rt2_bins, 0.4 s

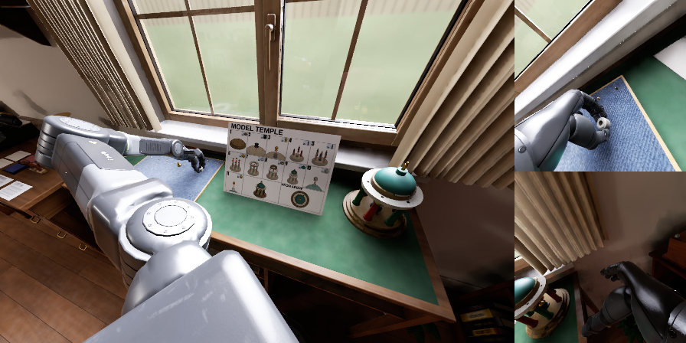R 627 -196 199, 1 80 -60, 100 -4 -4, 96, tips 15 -12 123, 21 106 124, 4 106 125, -13 107 122, -28 104 102. L 196 769 24, 0 0 -100, -75 -66 0, 19, tips 15 -28 125, 24 -63 126, 6 -62 125, -10 -41 66, -22 -39 59. Base. Head 54 41. Camera 71 70 582, 41 61 -68, 80 -59 -5

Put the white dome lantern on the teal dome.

0 128 128 128 128 128 128 0 128 128 128 128 128 128 128 128 128 128 128 128 128 128 128 128 128 140 128 128 128 249 128 124 127 127 131 127 128 130 127 128 128 124 129 128 125 128 128 128 128 128
